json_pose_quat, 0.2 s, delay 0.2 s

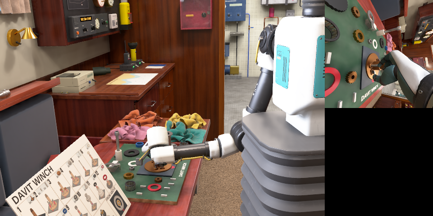R 403 -387 71, -40 -39 -83, 62 -78 7, 16, tips 16 26 125, 14 70 125, 7 43 74, -10 40 66, -21 39 59. Base. Camera 449 895 677, -5 -96 -28, -100 7 -4
{"arm": {"position": [0.403, -0.387, 0.071], "rotation": [0.126, 0.907, 0.303, -0.263], "gripper": 0.016, "thumb": [0.016, 0.026, 0.125], "index": [0.014, 0.070, 0.125], "middle": [0.007, 0.043, 0.074], "ring": [-0.010, 0.040, 0.066], "little": [-0.021, 0.039, 0.059]}, "base": [0.000, 0.000, 0.000]}

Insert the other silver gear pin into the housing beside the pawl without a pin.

{"arm": {"position": [0.399, -0.385, 0.058], "rotation": [0.118, 0.907, 0.306, -0.263], "gripper": 0.013, "index": [0.015, 0.064, 0.126], "middle": [0.007, 0.043, 0.075], "ring": [-0.010, 0.040, 0.065], "little": [-0.021, 0.039, 0.060]}}
